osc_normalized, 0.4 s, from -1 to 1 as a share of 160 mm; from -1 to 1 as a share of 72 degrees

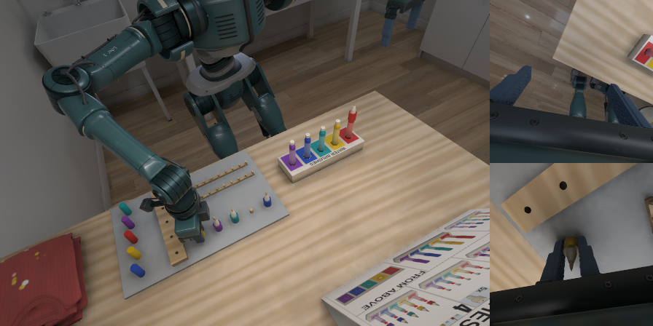R 459 -455 27, 0 -1 -100, -86 51 0, 20. L 463 278 244, 0 0 -100, 0 -100 0, 110. Base. Camera 829 -492 640, -57 32 -75, 62 77 -14

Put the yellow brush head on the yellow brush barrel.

[0.009, 0.095, 0.450, 0.003, 0.000, 0.198, 0.82, 0.000, 0.000, 0.000, 0.000, 0.000, 0.000, -1.00, 0.000, 0.000, 0.000]
